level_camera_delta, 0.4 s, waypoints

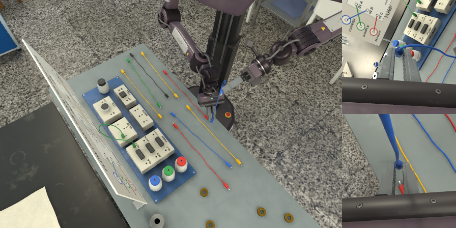R 197 982 587, 11 84 -53, -98 0 -21, 11. L 200 690 532, -80 50 -32, 22 75 63, 12. Base. Camera 1046, 1 85 52, 100 -1 0

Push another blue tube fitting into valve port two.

R390422491500501500489 L419542473532467503488 B500500500
